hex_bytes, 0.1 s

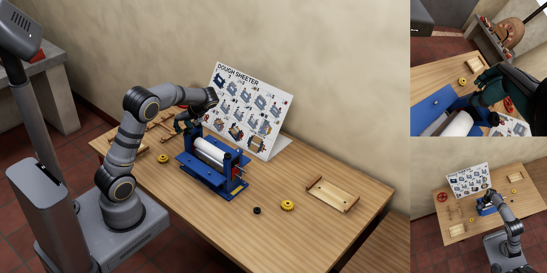R -113 1008 1249, 0 100 0, -86 0 51, 30, tips 13 17 105, 18 60 105, 3 60 105. Base. Camera 2015, -2 64 77, 100 3 0

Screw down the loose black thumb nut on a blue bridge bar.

7247FC7FA7FE7F57C7A49800800800800800800800800800800800800
